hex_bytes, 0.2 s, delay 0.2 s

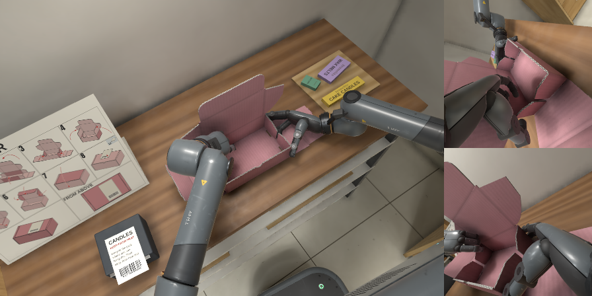R 93 822 475, -80 27 -54, -53 11 84, 96, tips 15 -29 114, 31 125 114, 6 122 123, -12 37 105. L -93 790 410, -36 87 33, -83 -14 -53, 31, tips 17 -13 110, 27 -76 109, 6 -44 73, -13 -40 66. Base. Camera 858, -7 88 48, 100 7 0

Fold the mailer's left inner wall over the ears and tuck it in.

80080080080080080000080080E80180A7F08138007EC8027F381A80379888779A8A298F7CEB4B80080080080080080080080080080180180D800800800
